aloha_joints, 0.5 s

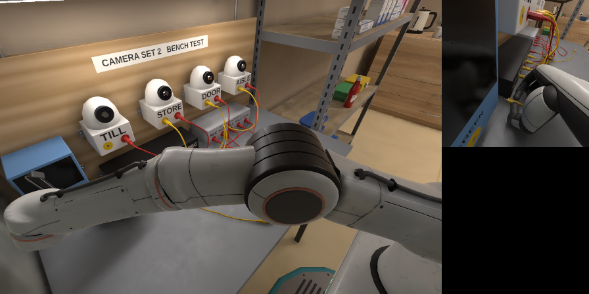R joints -41 61 53 -73 94 124, 739 341 800, 43 0 -90, 3 -100 1, 0, tips 25 53 154, 27 78 156, 9 62 91, -14 59 81, -31 59 74. Torso joints 438. Base. Camera 240 401 1344, 55 -55 -63, -71 -71 0
[-0.715, 1.072, 0.933, -1.278, 1.643, 2.168, 0.00, 0.025, 0.053, 0.154, 0.027, 0.078, 0.156, 0.009, 0.062, 0.091, -0.014, 0.059, 0.081, -0.031, 0.059, 0.074, 0.438, 0.000, 0.000, 0.000]

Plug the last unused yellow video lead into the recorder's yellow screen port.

[-0.749, 1.025, 1.012, -1.339, 1.760, 2.178, 0.00, 0.027, 0.068, 0.146, 0.029, 0.063, 0.147, 0.009, 0.064, 0.088, -0.015, 0.062, 0.078, -0.031, 0.060, 0.071, 0.438, 0.000, 0.000, 0.000]
